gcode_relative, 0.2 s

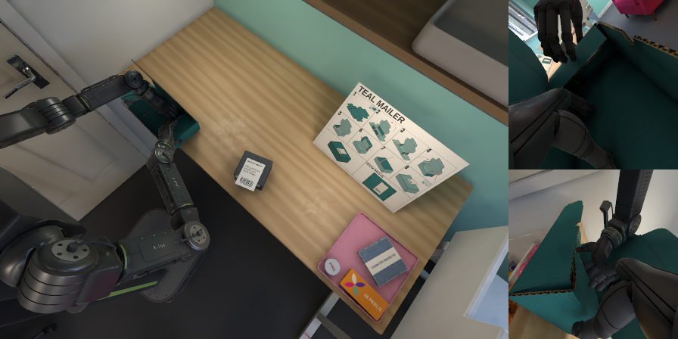R 508 27 873, 62 -3 -78, 41 86 30, 53, tips 13 5 104, 18 68 105, 4 74 105, -11 74 102, -23 76 92. L 573 144 811, 11 -6 -99, 5 100 -5, 81, tips 13 12 101, 18 -86 105, 4 -85 105, -11 -86 102, -24 -85 88. Base. Camera 273 -484 1736, 29 18 -94, 53 -85 1

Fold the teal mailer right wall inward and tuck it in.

T1 G91 G1 X0.0 Y-0.2 Z1.1 A0.0 B0.0 C0.0 S51.7
T1 M100 (index) 0.1 0.9 -0.1
T2 G91 G1 X0.0 Y0.0 Z0.0 A0.0 B0.0 C0.0 S71.8
T2 M100 (index) 0.3 -2.4 -1.0
